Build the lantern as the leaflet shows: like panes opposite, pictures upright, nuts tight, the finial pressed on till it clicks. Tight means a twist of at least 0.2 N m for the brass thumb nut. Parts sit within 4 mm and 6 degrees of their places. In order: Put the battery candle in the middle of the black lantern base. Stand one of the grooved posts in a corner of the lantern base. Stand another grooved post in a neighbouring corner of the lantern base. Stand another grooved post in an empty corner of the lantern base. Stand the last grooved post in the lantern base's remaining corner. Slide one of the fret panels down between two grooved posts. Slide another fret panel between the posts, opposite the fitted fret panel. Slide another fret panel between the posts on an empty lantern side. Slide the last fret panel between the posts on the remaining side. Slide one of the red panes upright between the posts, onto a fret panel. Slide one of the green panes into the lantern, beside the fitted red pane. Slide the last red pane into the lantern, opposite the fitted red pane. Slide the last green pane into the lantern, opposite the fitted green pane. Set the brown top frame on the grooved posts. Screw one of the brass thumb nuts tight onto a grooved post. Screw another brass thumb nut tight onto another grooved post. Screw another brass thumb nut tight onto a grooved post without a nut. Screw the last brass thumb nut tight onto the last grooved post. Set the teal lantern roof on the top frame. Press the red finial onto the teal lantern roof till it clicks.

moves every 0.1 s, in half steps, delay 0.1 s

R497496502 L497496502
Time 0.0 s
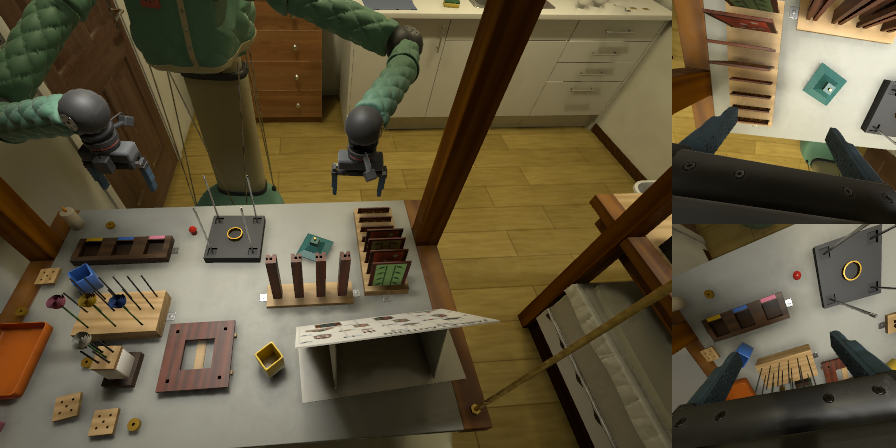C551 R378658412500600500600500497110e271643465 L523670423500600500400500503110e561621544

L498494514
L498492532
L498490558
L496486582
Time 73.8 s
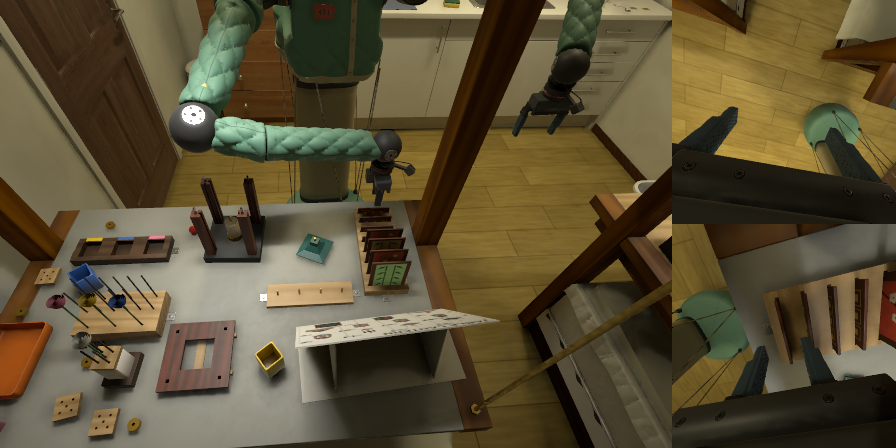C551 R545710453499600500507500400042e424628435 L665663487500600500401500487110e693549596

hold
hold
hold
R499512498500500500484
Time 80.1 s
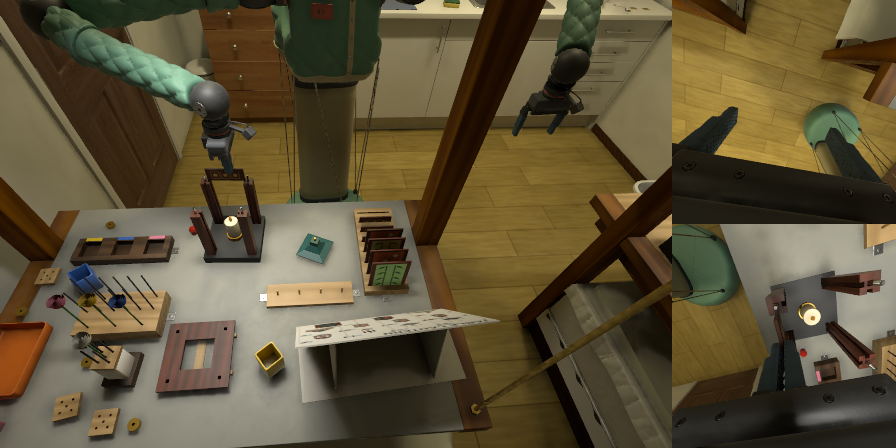C551 R433668440500600500503500400004e323592500 L665662487500600500401500487110e693550596

R497506502
R497508502
R498510501
hold
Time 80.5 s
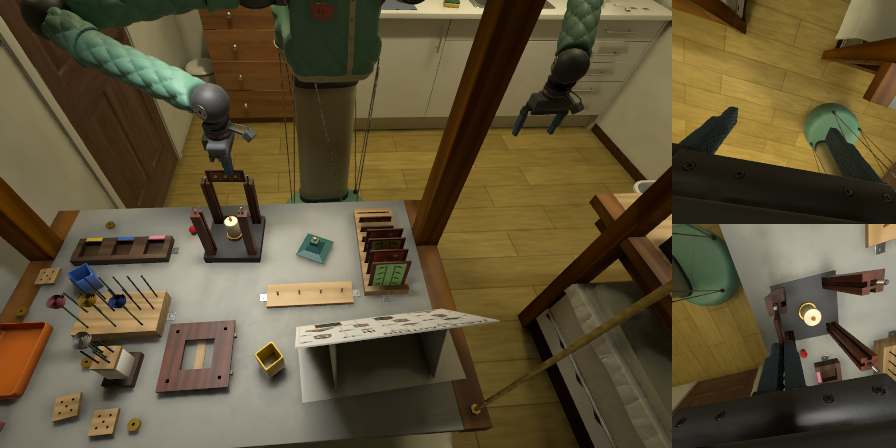C551 R433670440500600500503500400004e324592499 L665663487500600500401500487110e693550596

hold
R497498502
hold
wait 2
R498518501
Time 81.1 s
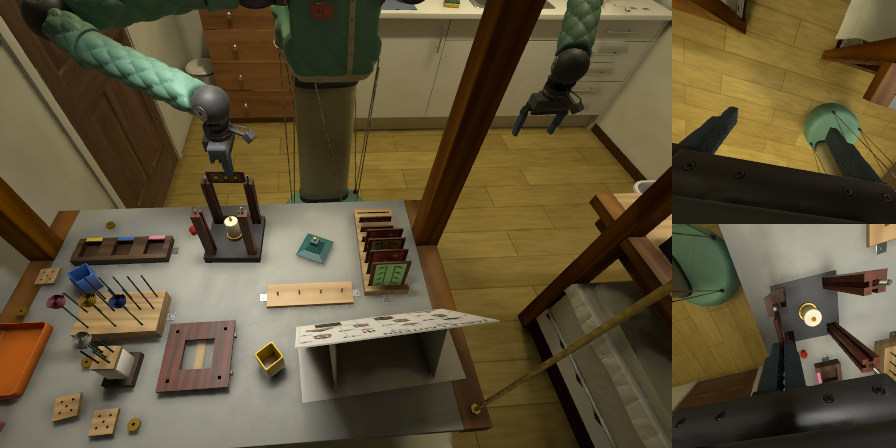C551 R433670440500600500503500400004e324593499 L665663487500600500401500487110e693550596

R498542501
R498566501
R497580502
R497588502e512526480
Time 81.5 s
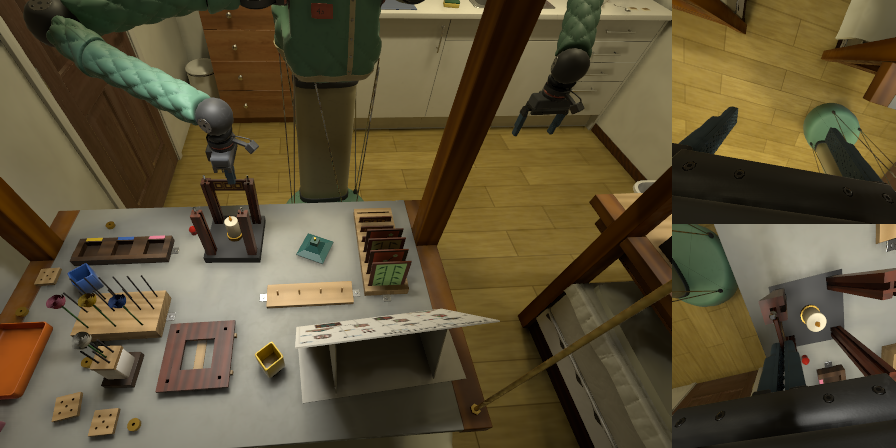C551 R433683440500600501503501400004e325597498 L665663487500600500401500487110e693550596

R498588501e514524476
R498588501
R498584504
R498576504
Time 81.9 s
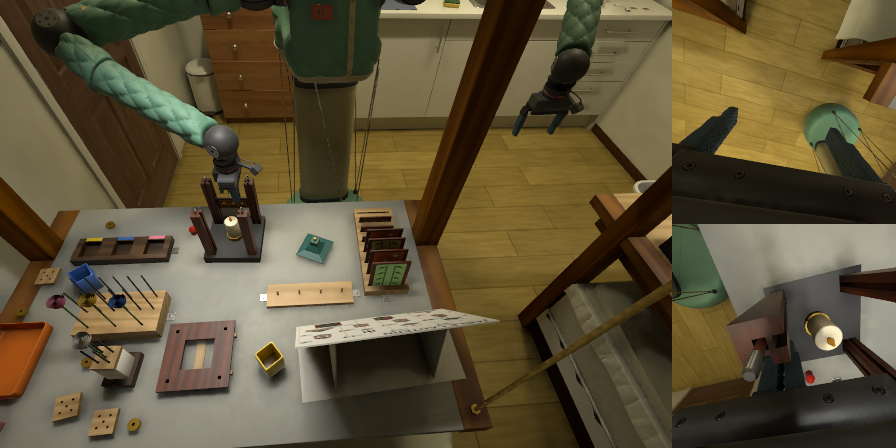C551 R433702440500600501503501400004e328603494 L665663487500600500401500487110e693550596

R498564501
R497546500
R498532501
R498518501
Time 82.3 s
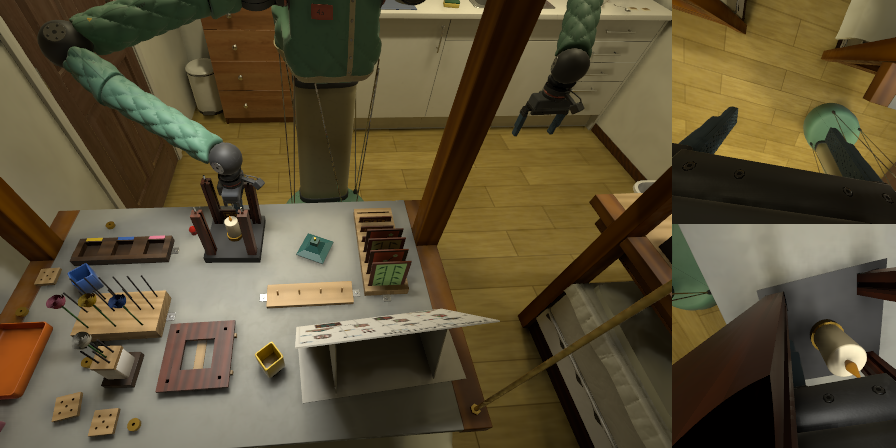C551 R433713440500600501503501400004e330607492 L665663487500600500401500487110e693550596

hold
hold
hold
R497498502500500500516
hold
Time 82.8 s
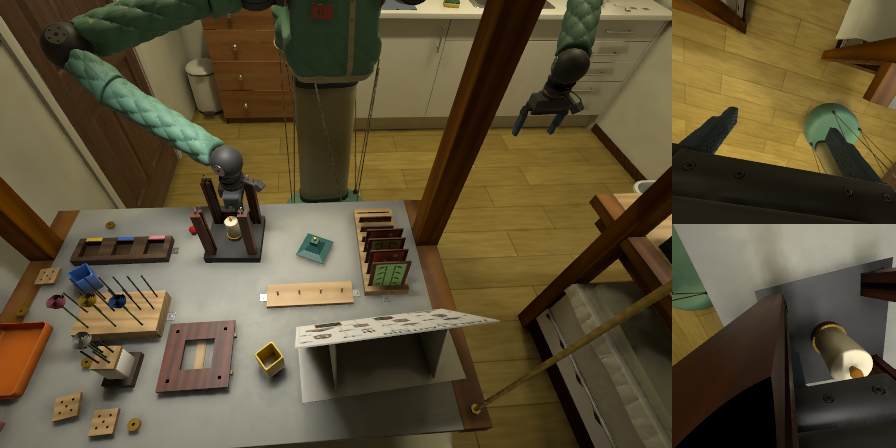C551 R433714440500600500503500400005e330608492 L665663487500600500401500487110e693550596

R498498501
hold
hold
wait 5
R498476501499502498506e500488497
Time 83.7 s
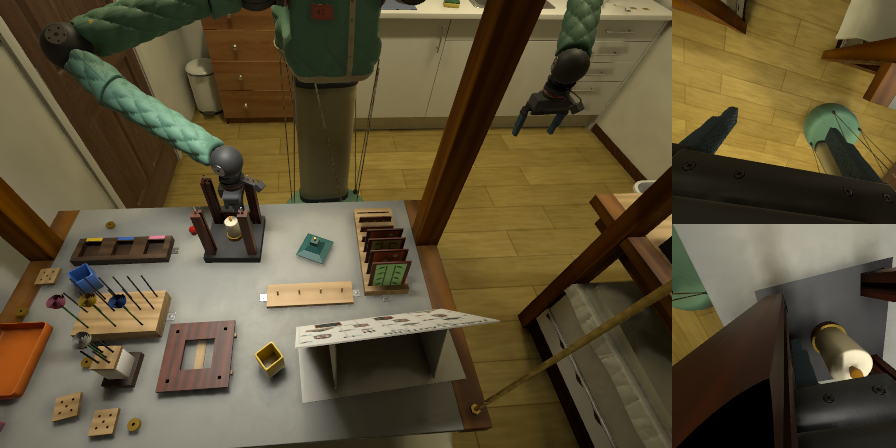C551 R433714440500600500503500400020e330608492 L665663487500600500401500487110e693550596

R498450501
R498420501
R498404504
R497392502
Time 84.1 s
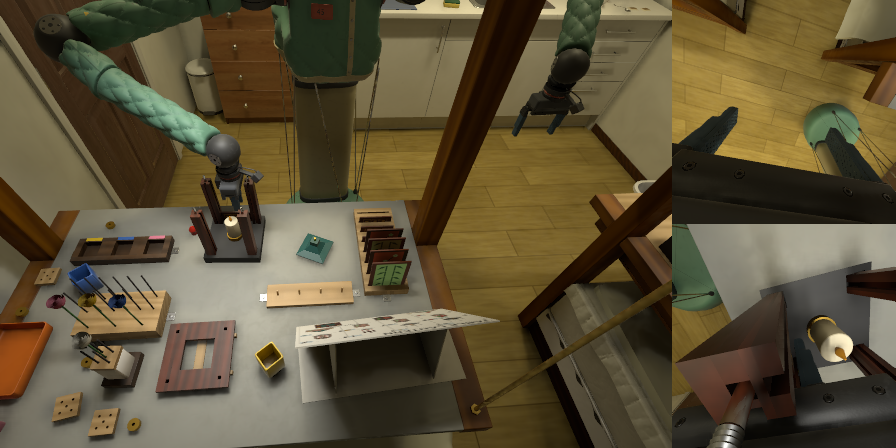C551 R433699440500600500502500400026e327602495 L665663487500600500401500487110e693550596

R497390502e490460510
R497388500
R503390500
R525402503
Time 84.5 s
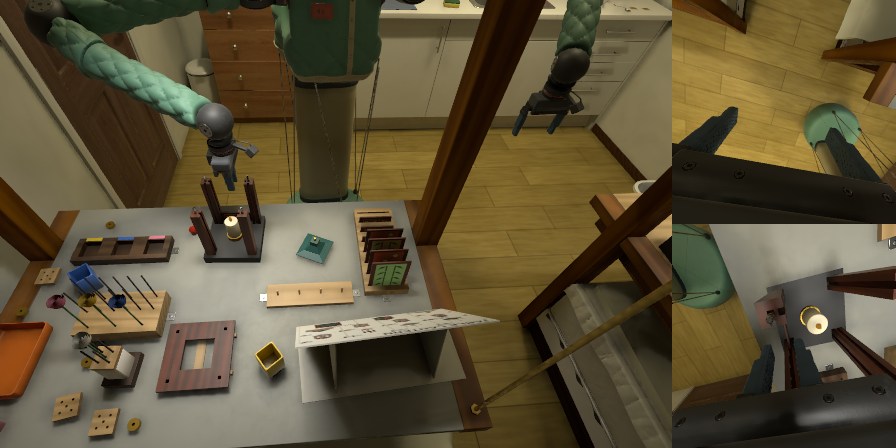C551 R433676440500600500502500400026e324594499 L665663487500600500401500487110e693550596

R550418501501498502500
R578448502
R598478501e558502403
R607502502e570508396
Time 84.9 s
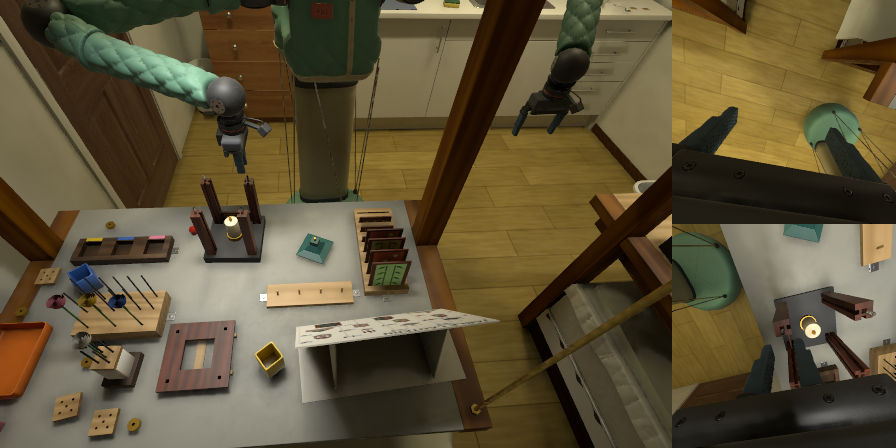C551 R448665441500600500503500400026e332593485 L665663487500600500401500487110e693550596

R607512502e577514398
R603524505499498498500e581522405
R599534506e581530413
R596538505e588536418
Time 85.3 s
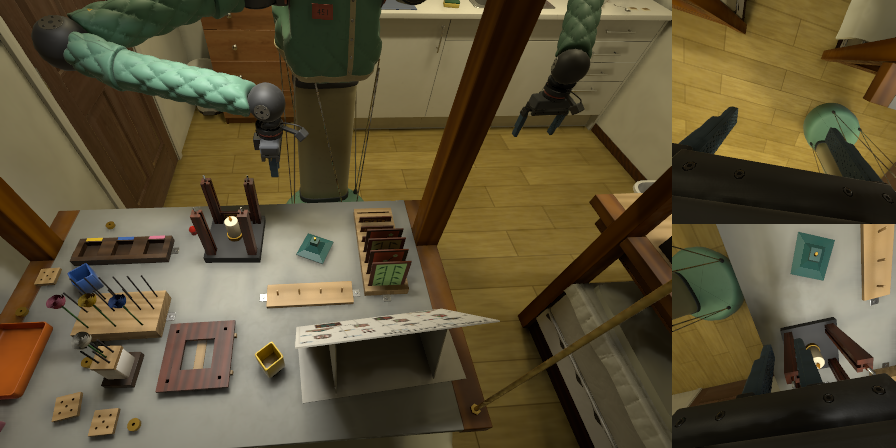C551 R471670441500600500504500400026e348597466 L665663487500600500401500487110e693550596

R595542504e592538422
R598546504500498500500e596536424
R598544501
R597544503
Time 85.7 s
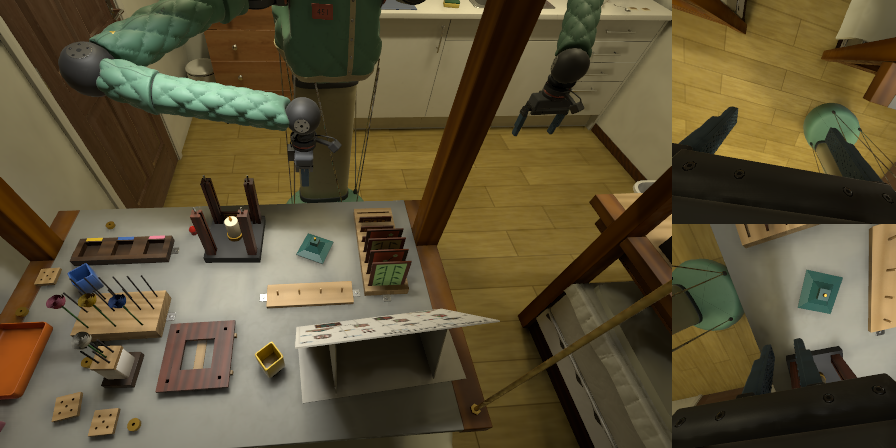C551 R492680442499600500505500400026e368604451 L665663487500600500401500487110e693550596

R595542504499498498500
R596542505
R595542504e602536455
R597544503
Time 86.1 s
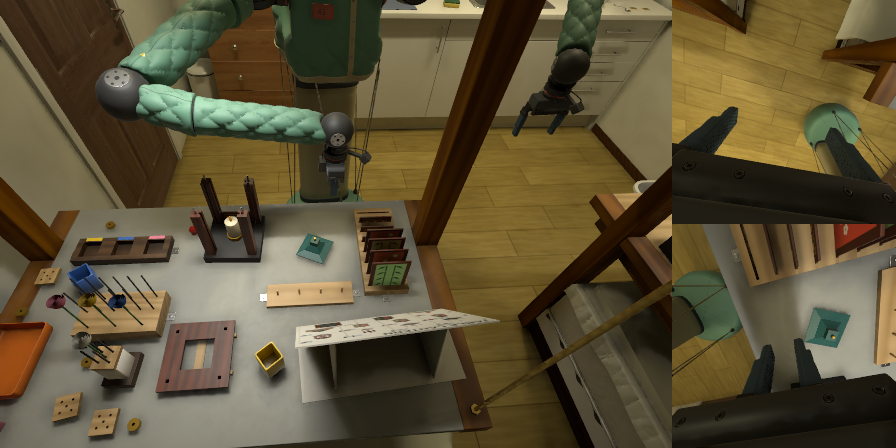C551 R513689442499600500506500400026e388612441 L665663487500600500401500487110e693549597

R597544503
R597544503499498498500
R597546503
R589552503
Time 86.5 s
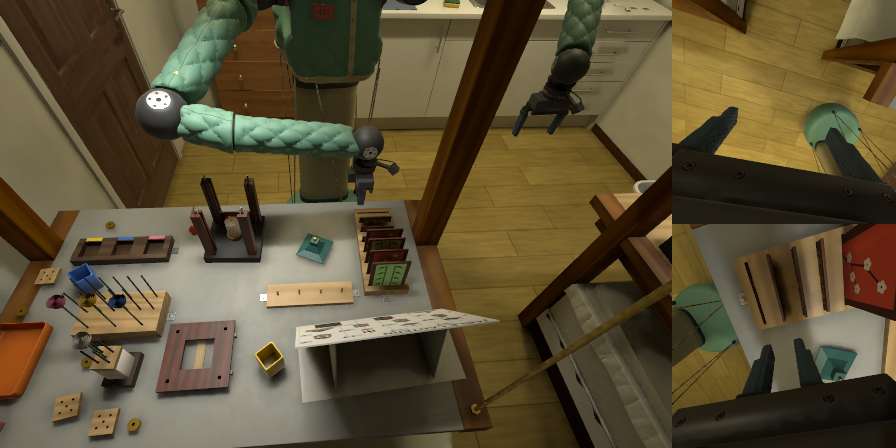C551 R534699443499600500507500400026e410621435 L665663487500600500401500487110e693549597

R581554502
R555550502e569534497
R530540502e543524499
R510524503e524516501
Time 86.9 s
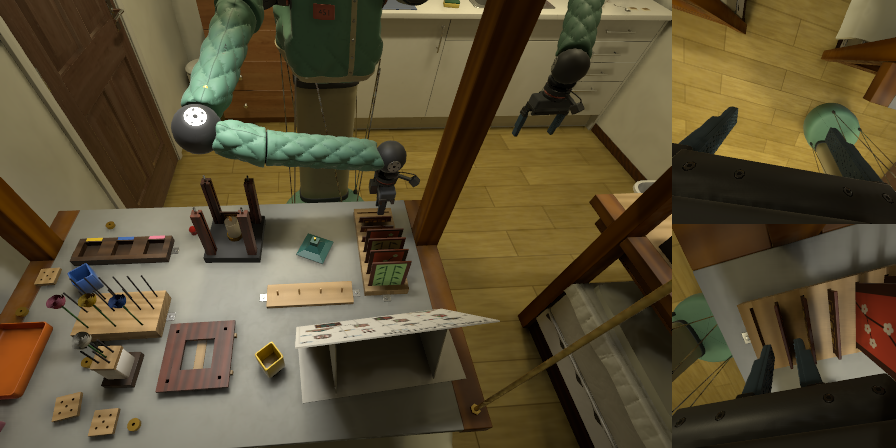C551 R547710443499600500507500400026e423628435 L665663487500600500401500487110e693549597

hold
hold
hold
R498514501502498499500
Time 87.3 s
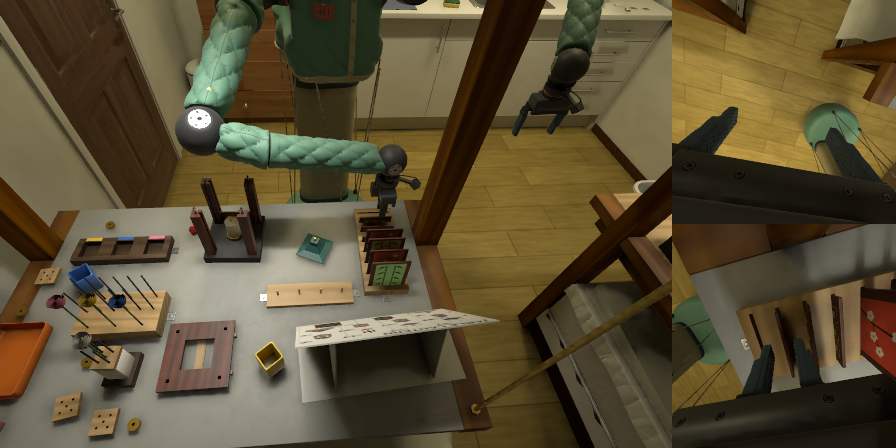C551 R547712443500600500507500400026e424628435 L665663487500600500401500487110e693549597

R498528501
R498534501
R498528501
R498518504
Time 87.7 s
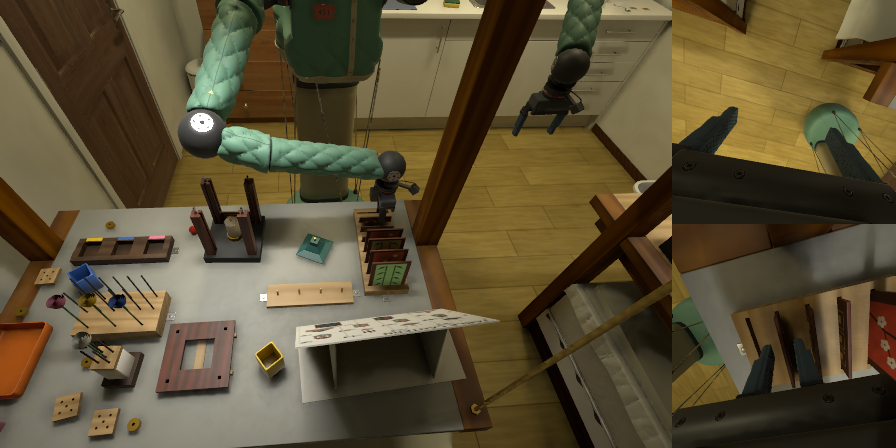C551 R547718443500600500508500400026e425632436 L665663487500600500401500487110e693549597

hold
R498496501
hold
hold
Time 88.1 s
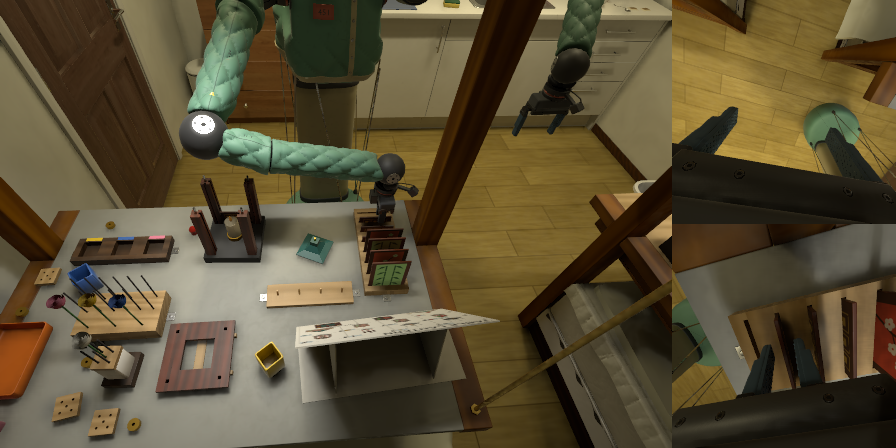C551 R547719443500600500508500400026e425632436 L665663487500600500401500487110e693549597

hold
R498498501500500500474
hold
hold
hold
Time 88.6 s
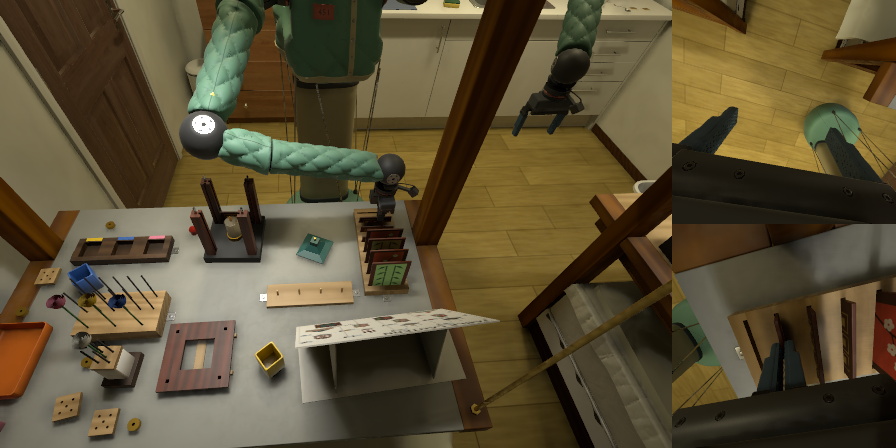C551 R547719443500600500508500400004e425632436 L665663487500600500401500487110e693549597

hold
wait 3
R497476502
R497452502
R496422501
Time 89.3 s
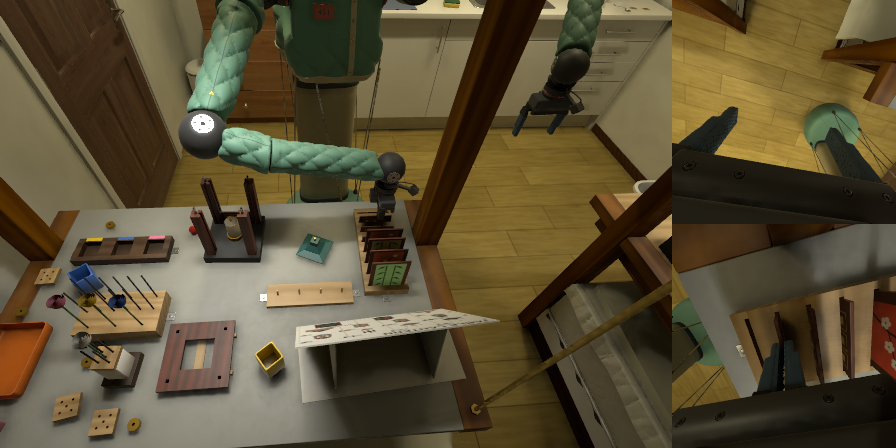C551 R547715443500600500508500400004e424630435 L665663487500600500401500487110e693549597

R492406499
R469398494
R444404488
R421420481e430446502
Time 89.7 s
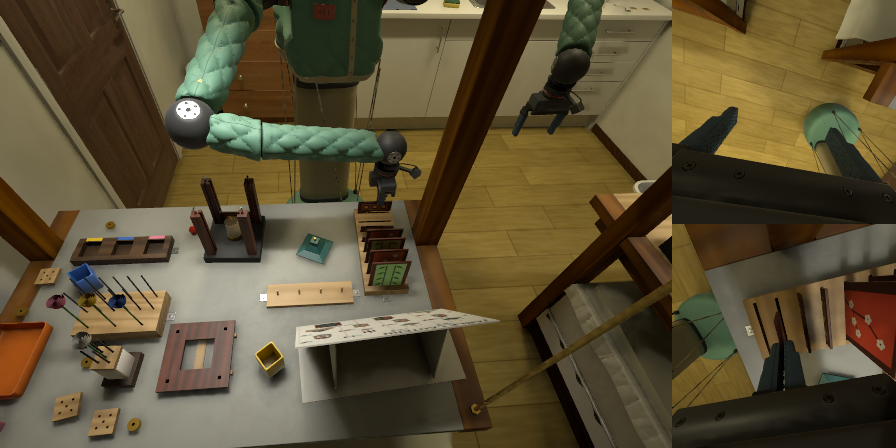C551 R541696442500600500508500400004e416620434 L665663487500600500401500487110e693549597

R409428475500502500500
R403440475
R402442473
R403444475
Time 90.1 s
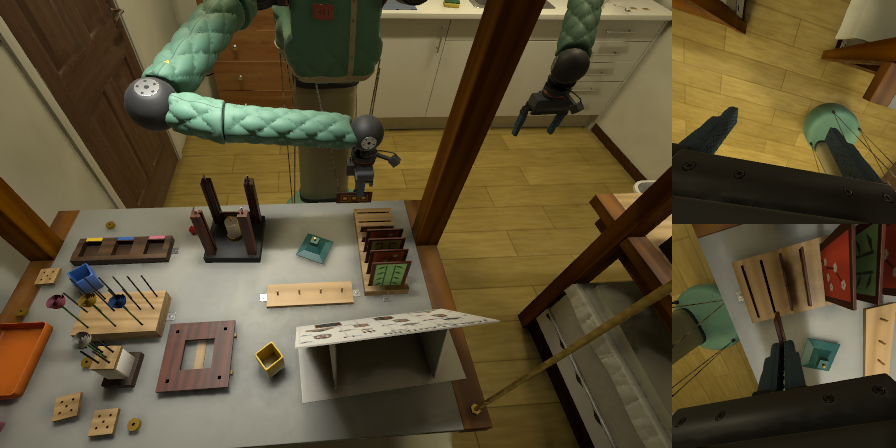C551 R522682436501600500507500400004e396610437 L665663487500600500401500487110e693549597

R402442473501502502500
R400444474e415458534
R399444476
R400444474
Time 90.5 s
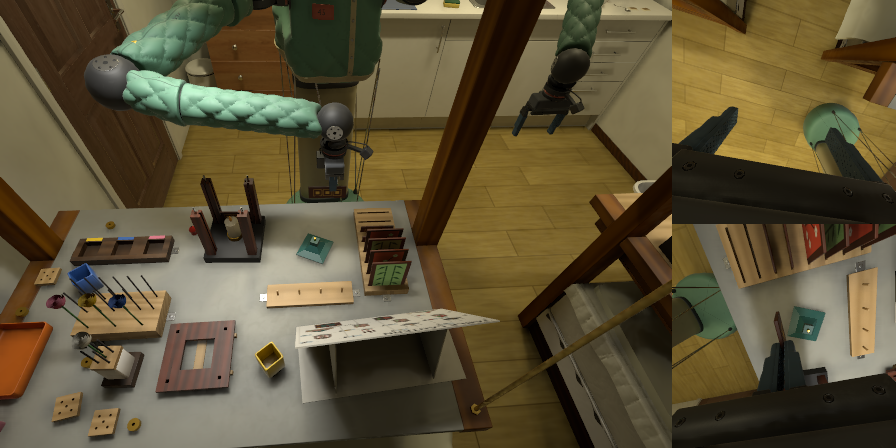C551 R502671430500600500506500400004e376601445 L665663487500600500401500487110e693549597

R400444474500502500500
R399444473
R396448472e429466552
R396458472
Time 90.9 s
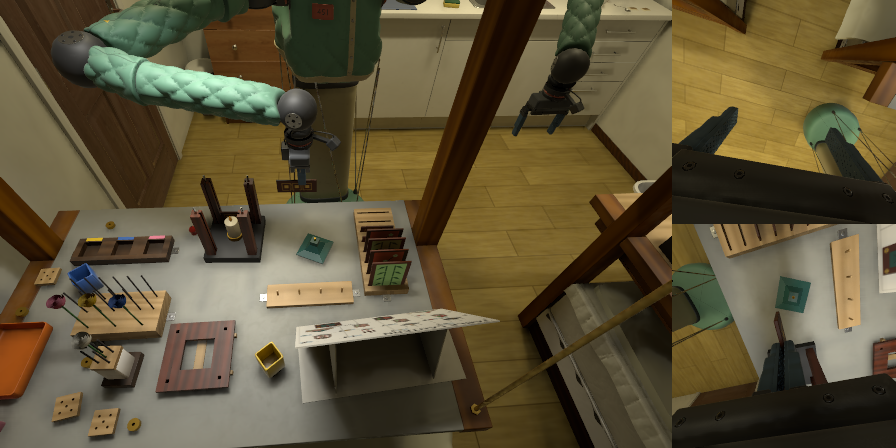C551 R481660423501600500505500400004e359594457 L665663487500600500401500487110e693549597

R394470472498502501500
R391482472
R387492470
R388500471500502500500e451494557
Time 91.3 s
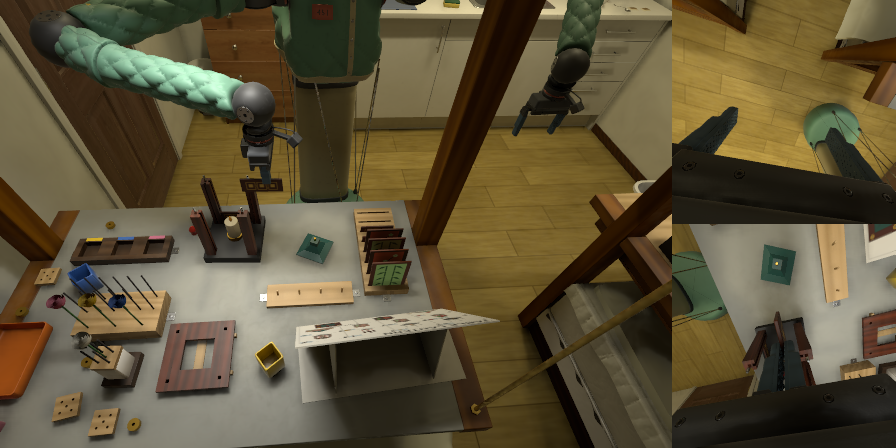C551 R458655417500600500504500400004e344591471 L665663487500600500401500487110e693550597

R391506472e452492556
R398520474 Le507518492
R413536477e474516538
R442544485e488522520
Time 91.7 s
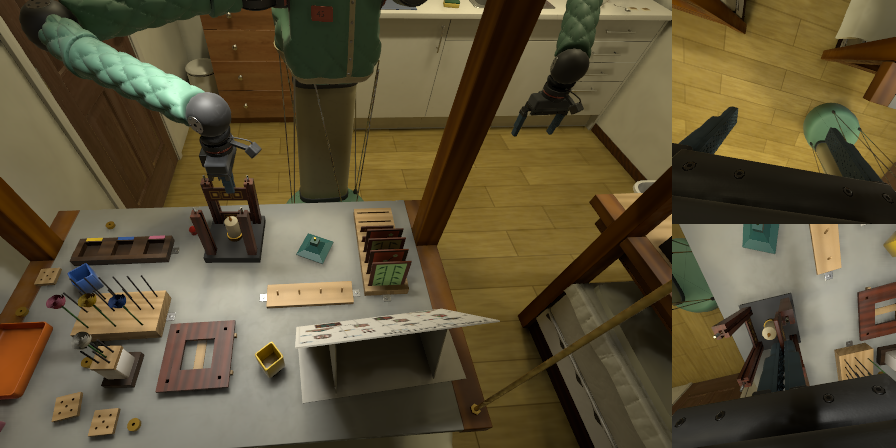C551 R438659410501600500503500400004e334590482 L665662487500600500401500487110e693549596

R471556495e500526503
R492532499e503514495
R497504500
R497498502500502500500
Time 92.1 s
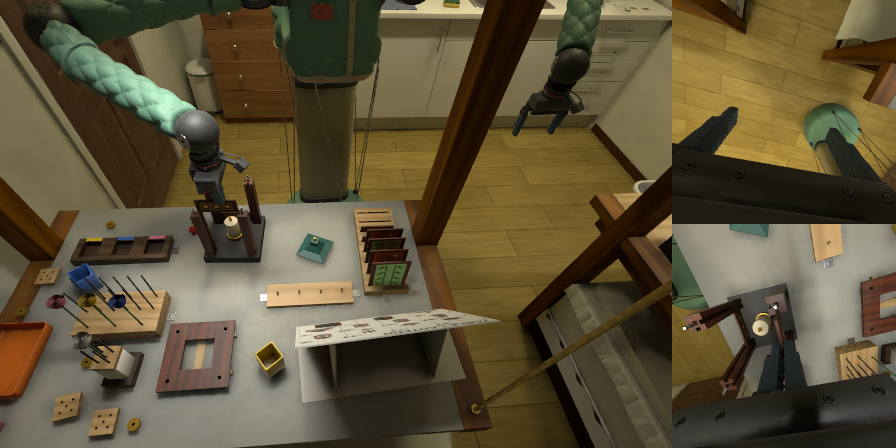C551 R434667409500600500503500400004e333593484 L665663487500600500401500487110e693550596

R498498504
hold
hold
R498502501
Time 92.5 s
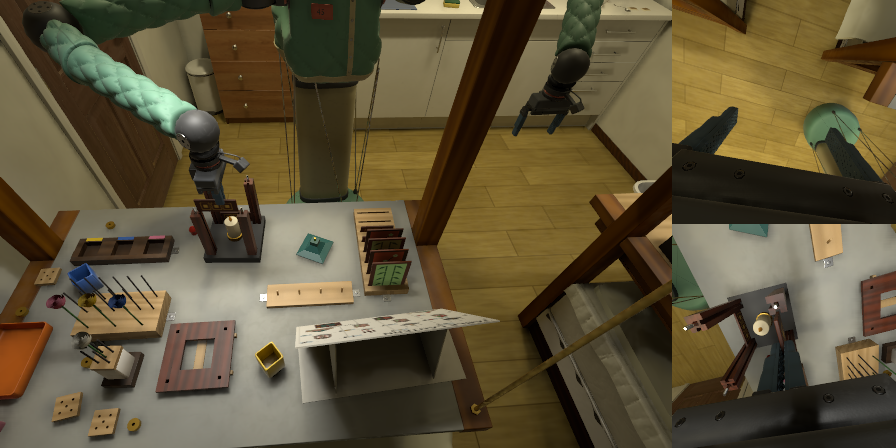C551 R434667409500600500502500400004e333593484 L665663487500600500401500487110e693550596

R498506501
R497510502
R498510504
R498510504
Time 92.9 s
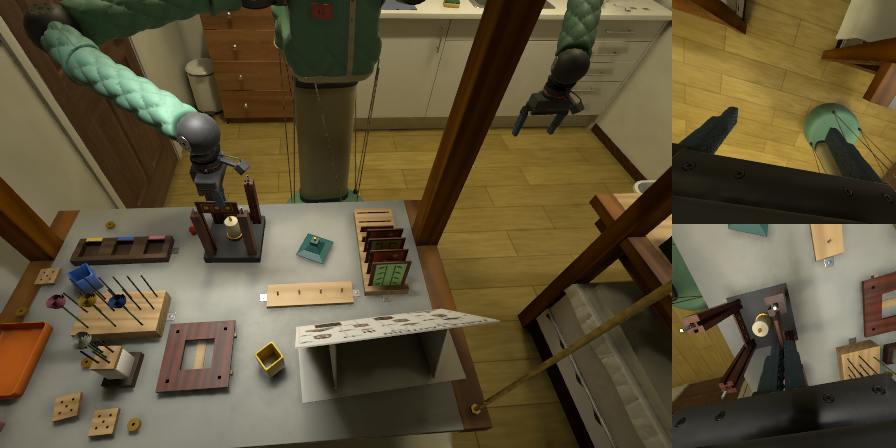C551 R434669409500600500502500400004e333594484 L665663487500600500401500487110e693550596

R497510502
hold
hold
R498498501
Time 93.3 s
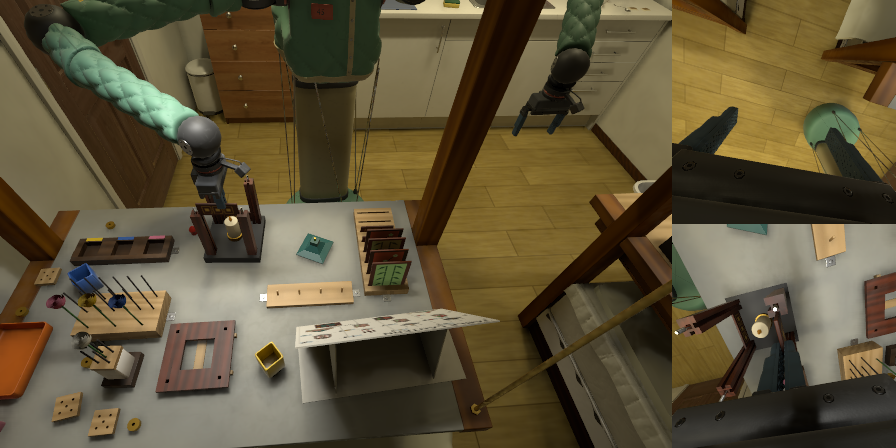C551 R434671410500600500503500400004e333594484 L665663487500600500401500487110e693550597

hold
R498502501
R497518502
R497538502
R498562501
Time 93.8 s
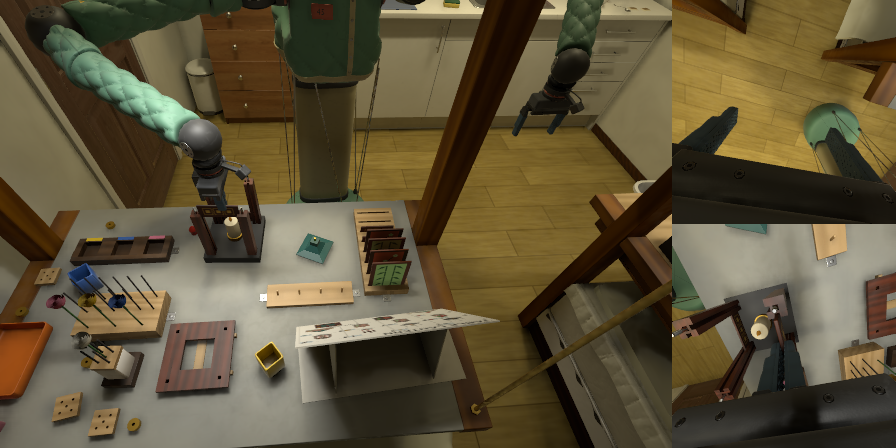C551 R434675410500600500502500400004e334596484 L665663487500600500401500487110e693550596

R498580501
R498588501e516528482
R498586501e518526481
R498588504
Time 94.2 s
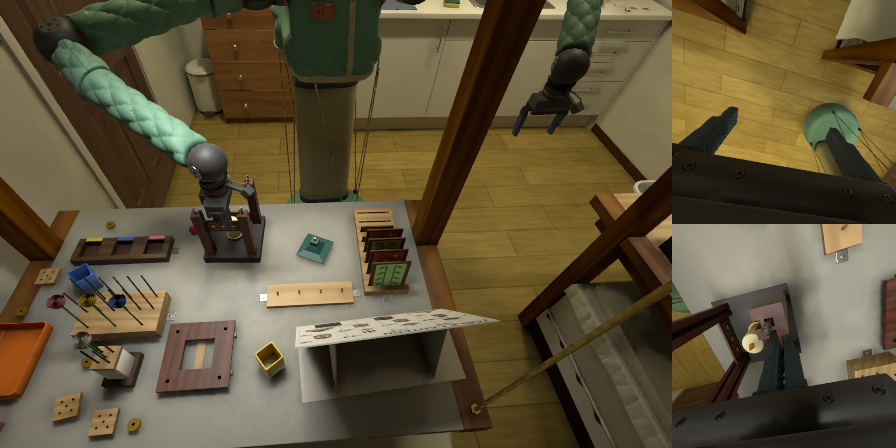C551 R434693409500600500503500400004e336602481 L665663487500600500401500487110e693550596

R498586504
R498574501
R498562501
R497548502
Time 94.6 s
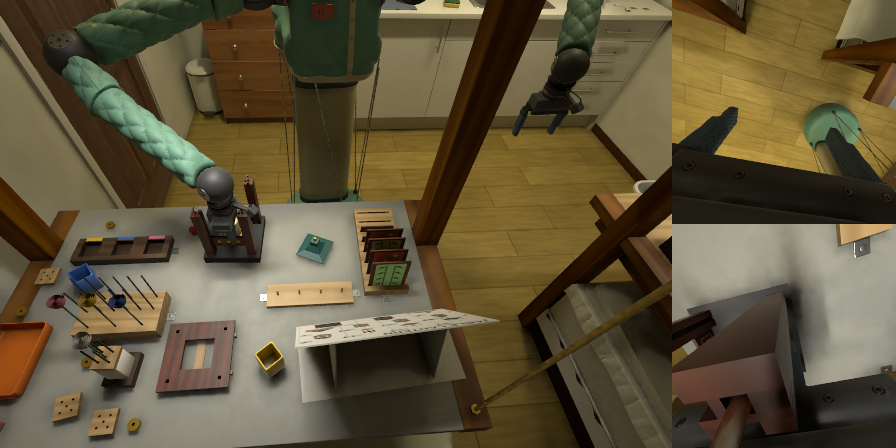C551 R434709409500600500503500400004e339608479 L665663487500600500401500487110e693550596

R497532502
R497518502
hold
hold
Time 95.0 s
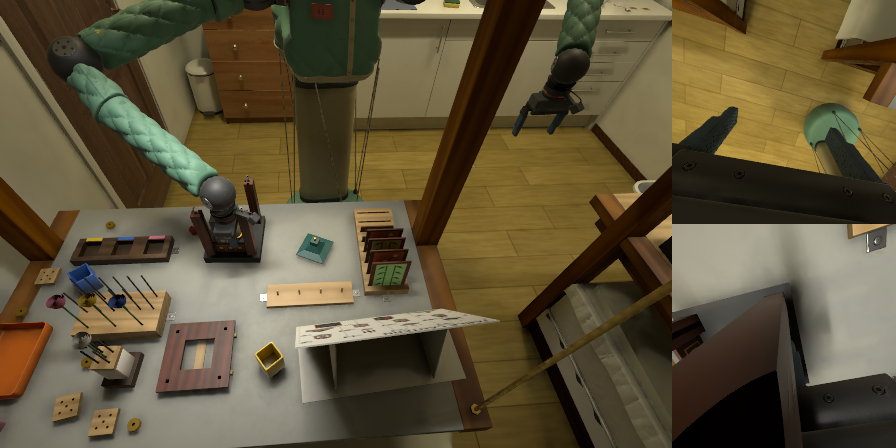C551 R434714409500600500502500400004e339610479 L665663487500600500401500487110e693550597

hold
R500498503500500500516
hold
R498498501
hold
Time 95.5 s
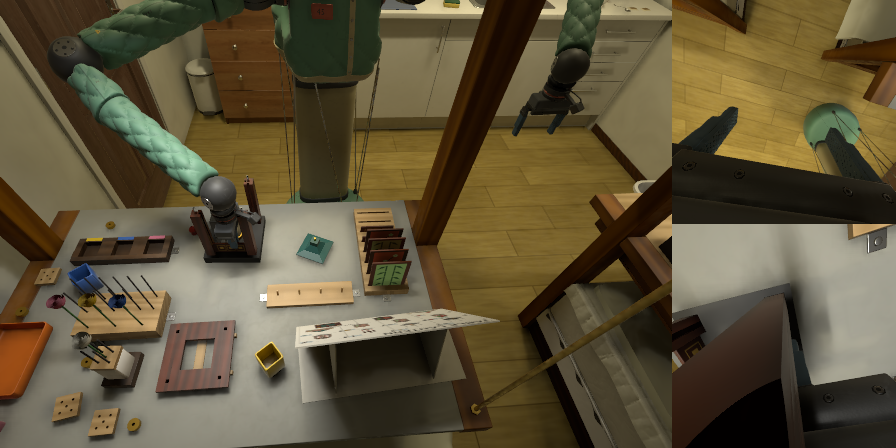C551 R434714410500600500502500400020e339610479 L665663487500600500401500487110e693550596

hold
hold
hold
hold
R498474501500500500506
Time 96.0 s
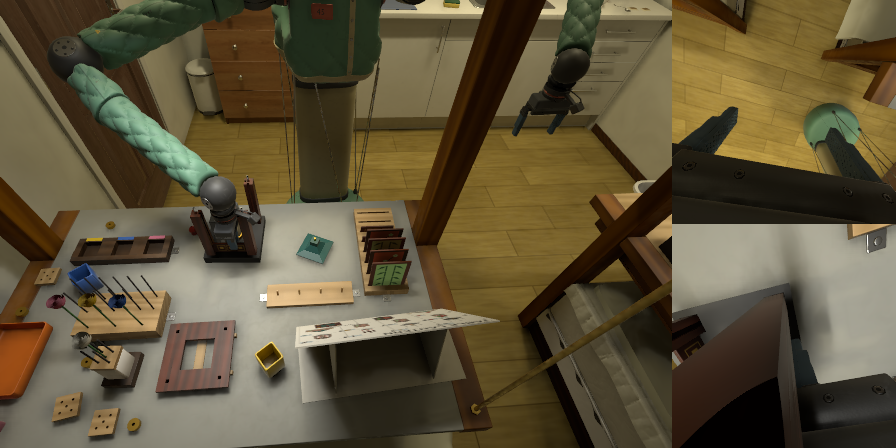C551 R434714410500600500502500400020e339610479 L665663487500600500401500487110e693550596

R498448501e498480497
R498418501e491468502
R497400502e490460503
R497390502
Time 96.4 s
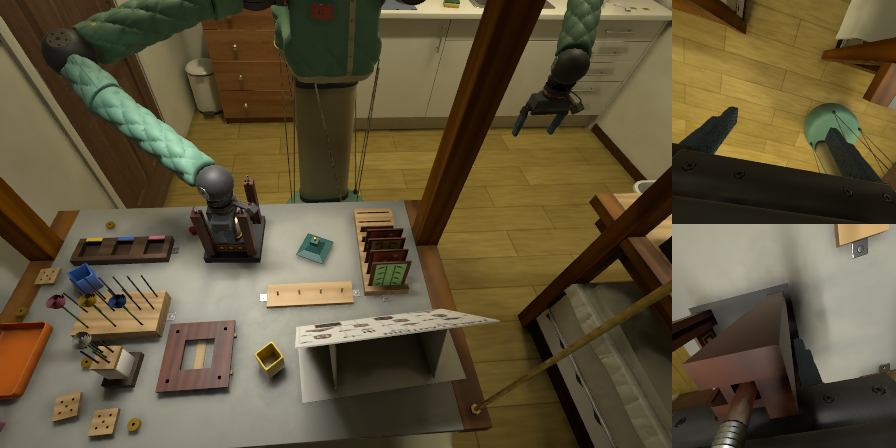C551 R434699410500600500502500400026e337604481 L665663487500600500401500487110e693550597

R498386501
R498388501
R502390503
R523404507
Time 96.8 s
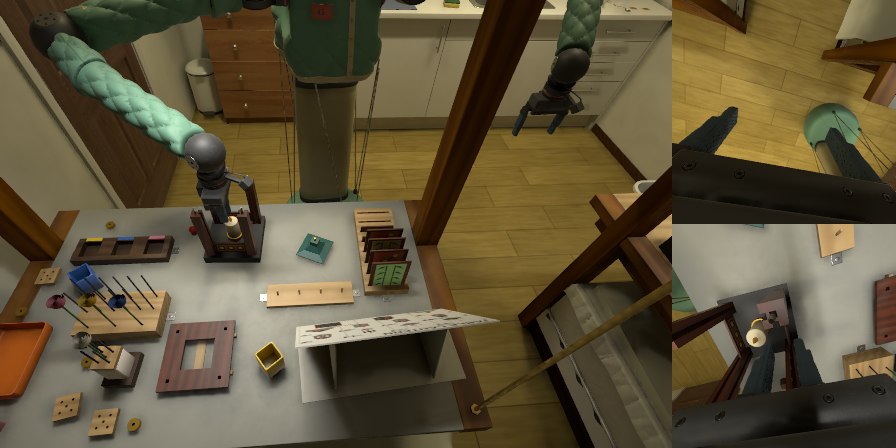C551 R434676410500600500502500400026e334597483 L665663487500600500401500487110e693550597

R553420512e523474464
R581452518500498500500e544486442
R600478520
R604502522
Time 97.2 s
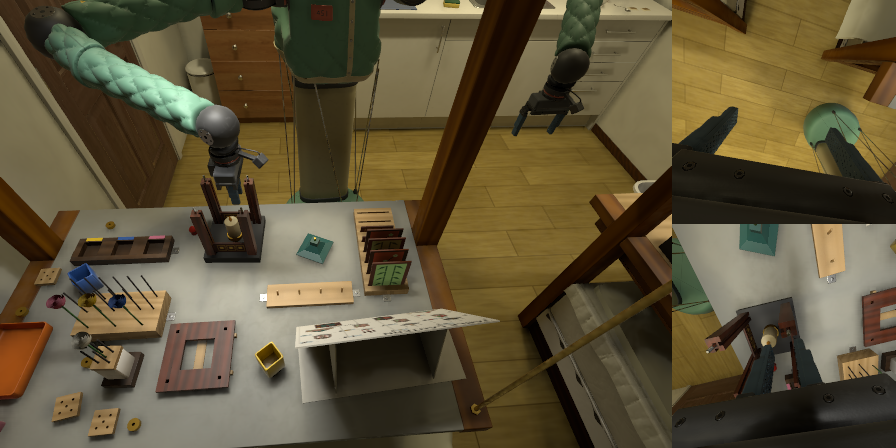C551 R450664413500600500503500400026e340593474 L665662487500600500401500487110e693550596

R604516525
R603526523500498500500
R597532523e573520432
R598540524
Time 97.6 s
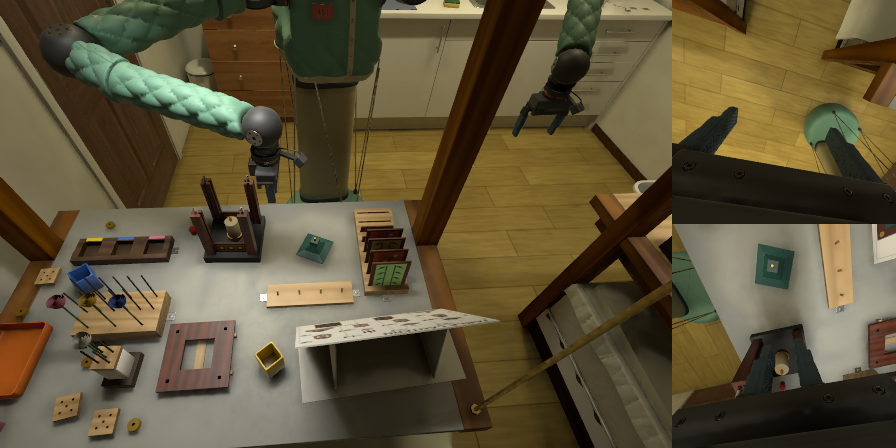C551 R472670417499600500504500400026e354598461 L665663487500600500401500487110e693550596

R599542521
R597546520499498498500
R597544520
R594544522e587534449
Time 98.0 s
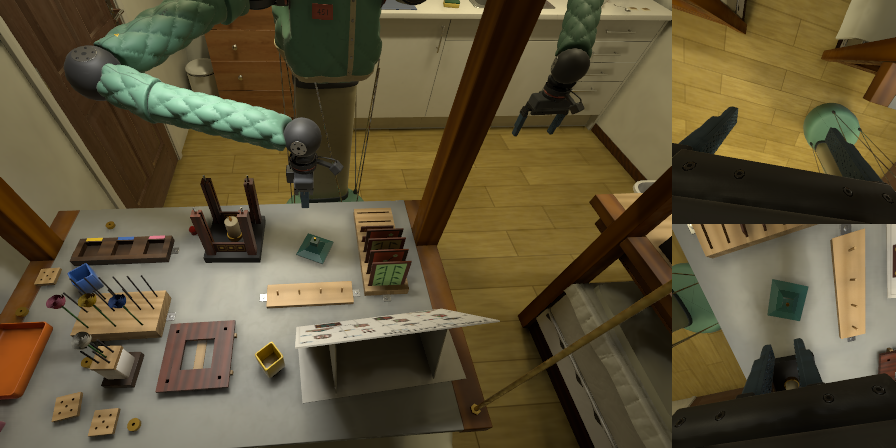C551 R493680422500600500505500400026e371605449 L665663487500600500401500487110e693550597

R594542522500498500500e591530451
R596542521
R596542521
R597544523
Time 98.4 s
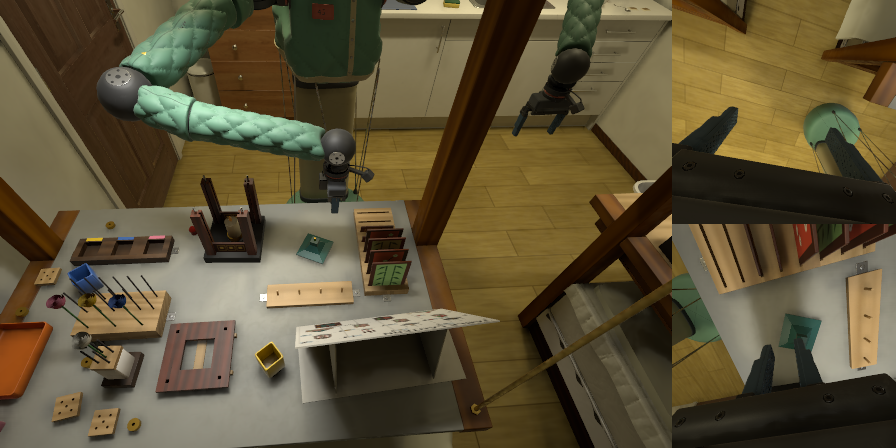C551 R514689426499600500506500400026e390612440 L665663487500600500401500487110e693549597

R596542521499498498500
R596544521
R593544521
R590550520e602540483
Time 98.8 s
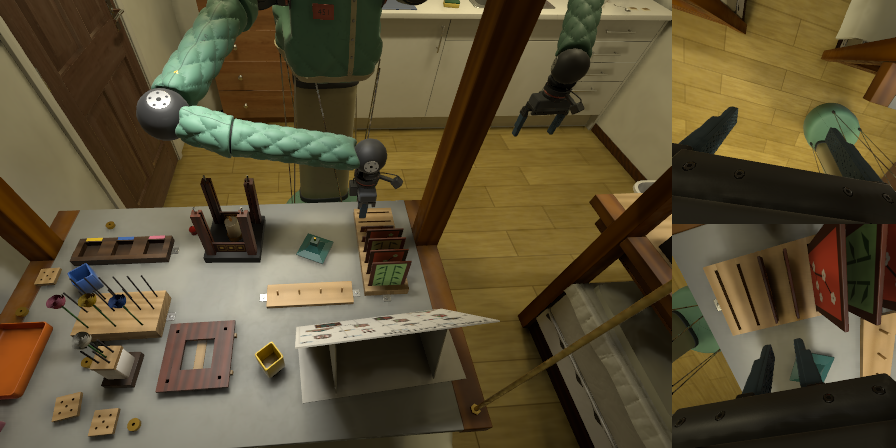C551 R534699430499600500506500400026e410620435 L665663487500600500401500487110e693549597

R583554518e595536488
R556552512499498498500e569534497
R530542509e544534504
R511524504e525522503
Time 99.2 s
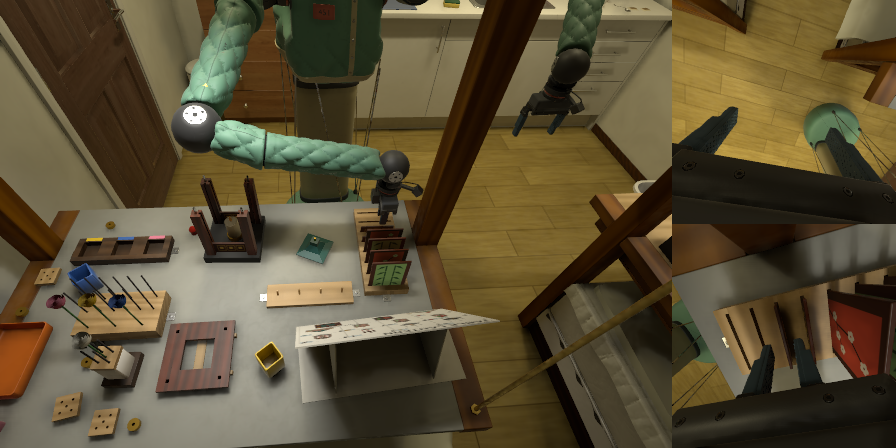C551 R548711433500600500507500400026e424627434 L665663487500600500401500487110e693549597

hold
hold
hold
hold
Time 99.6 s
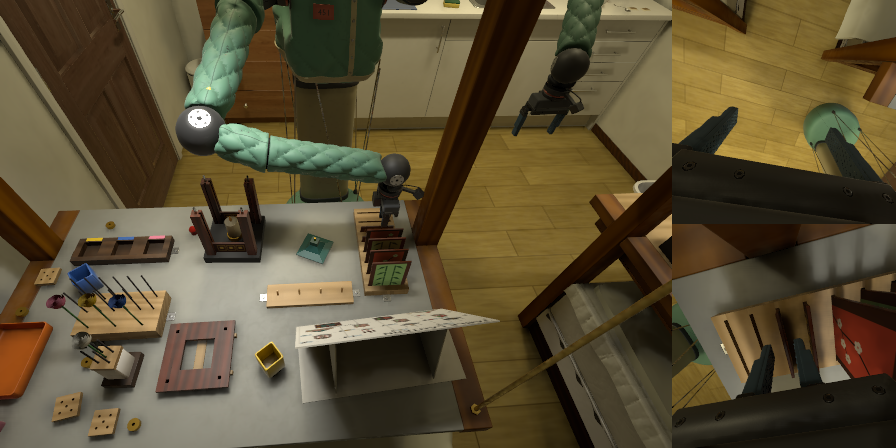C551 R548712433500600500507500400026e424628434 L665663487500600500401500487110e693549597

hold
R498514501
R497528502502500499500
R497534502
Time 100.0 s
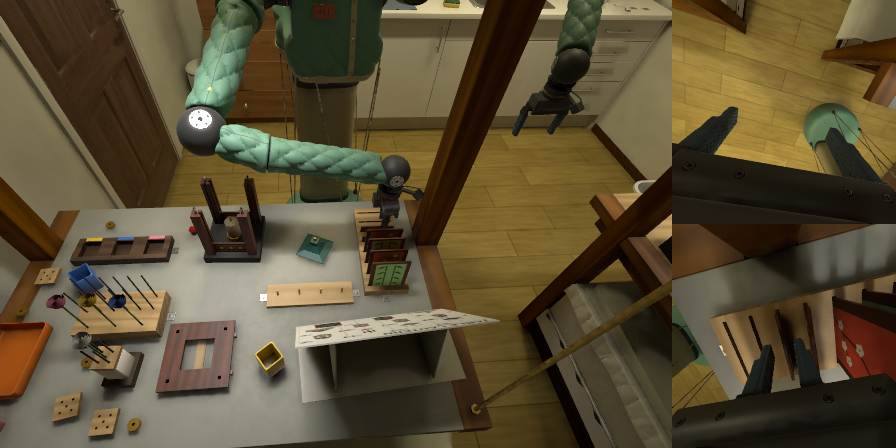C551 R548715433500600500507500400026e425630435 L665663487500600500401500487110e693549597

R498528501
R500516503
hold
R498498501
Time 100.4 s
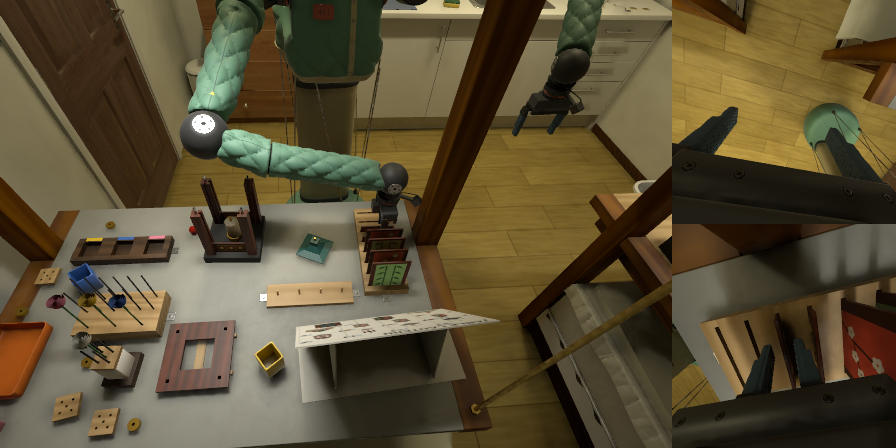C551 R548719433500600500507500400026e425632436 L665663487500600500401500487110e693549597

hold
R497498502500500500474
hold
hold
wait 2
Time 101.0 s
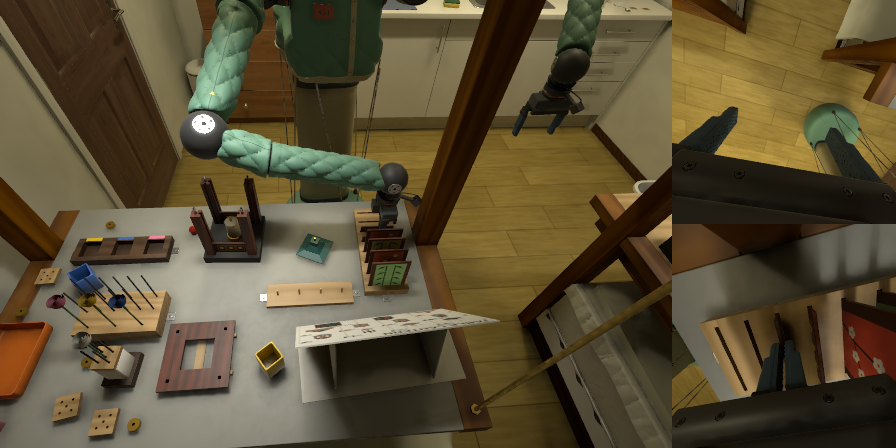C551 R548719433500600500507500400004e425632436 L665663487500600500401500487110e693549597

hold
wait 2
R498476501
R498452501
R496424501
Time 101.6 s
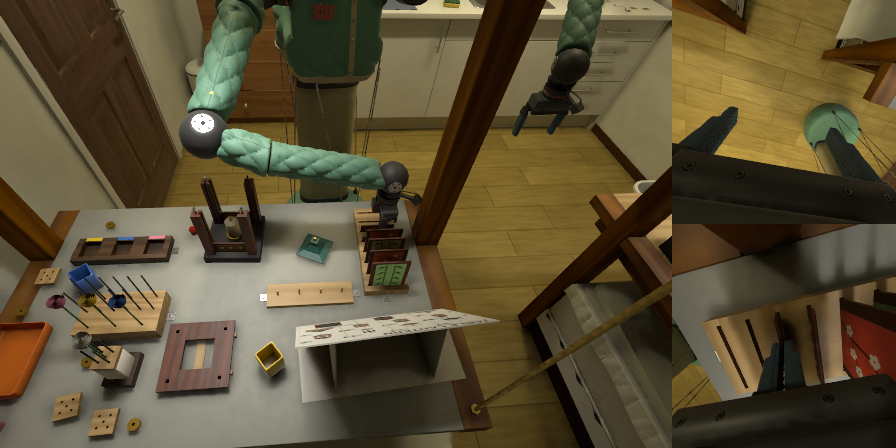C551 R548715433500600500507500400004e425630435 L665663487500600500401500487110e693549597

R491406502500504500500
R468398498500514500500
R442410498501526502500
R418424493501536502500
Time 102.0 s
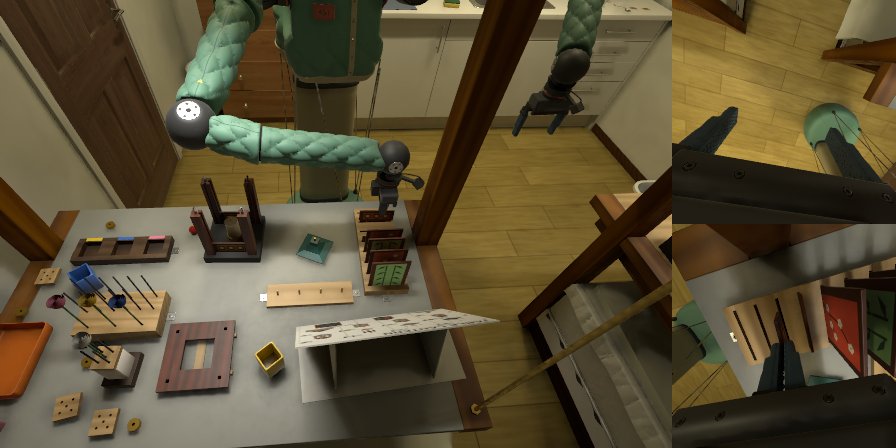C551 R542696432500600500497500400004e416621434 L665663487500600500401500487110e693549597

R407434492500542500500
R397444490500544500500e411468520
R399450491500544500500e415472524
R399452491501546502500
